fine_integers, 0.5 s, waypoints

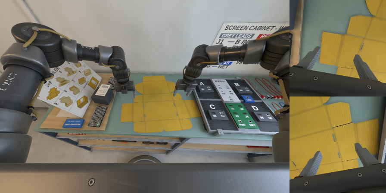R 550 -254 126, -1 3 -100, 4 -100 -3, 83. L 535 116 127, -1 -3 -100, 4 -100 3, 84. Base. Head 0 52. Camera 127 -2 647, 61 0 -79, 0 -100 0
54990,-25446,12613,-31080,-667,156,8272,53496,11646,12723,31113,564,-185,8386,0,0,0,-15,9075

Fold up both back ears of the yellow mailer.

62180,-27878,3753,-30919,-1124,9,7972,60047,5447,3848,30953,942,-17,7986,-11,0,5,-21,9069
